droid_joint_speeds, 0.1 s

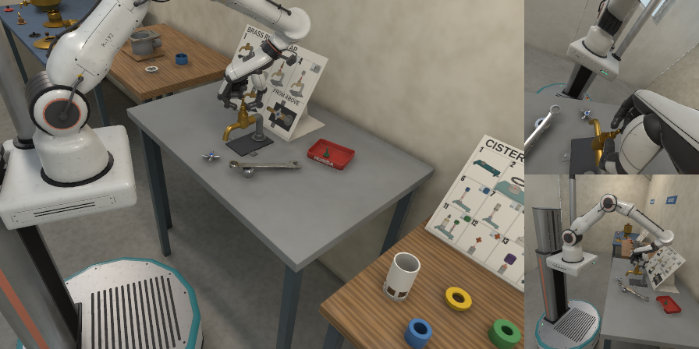R joints -12 40 79 -25 121 161, 537 149 979, -5 1 -100, -97 23 5, 12, tips 25 43 155, 25 89 157, 9 62 102, -14 57 91, -31 57 81. Torso joints 561. Base. Camera 223 -875 1570, 28 73 -62, 94 -33 4

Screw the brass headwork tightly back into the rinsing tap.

[-0.39, 0.06, -0.09, -1.10, 0.38, -1.48, 0.92, 0.000, 0.000, 0.000, 0.000, 0.000, 0.000, -0.002, -0.003, 0.032, 0.000, 0.004, 0.016, 0.010, -0.007, 0.021, 0.000, 0.000, 0.000, 0.00]
